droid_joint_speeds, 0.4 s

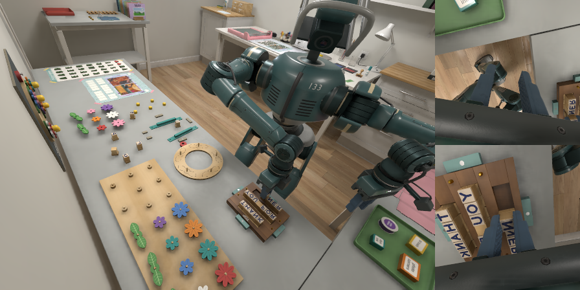R joints 101 -3 -107 84 -77 74 9, 406 91 52, 0 0 -100, -97 26 0, 17. L joints 112 82 -103 128 97 -95 96, 332 331 128, 1 1 -100, 76 -65 0, 34. Torso joints 311. Base. Camera 864 122 598, -66 -35 -66, -57 82 13

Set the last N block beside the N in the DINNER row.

[-0.03, -0.02, -0.02, -0.02, -0.02, -0.02, 0.00, 0.91, 0.00, 0.00, 0.00, 0.00, 0.00, 0.00, 0.00, 0.69, 0.000, 0.000, 0.000, 0.000]
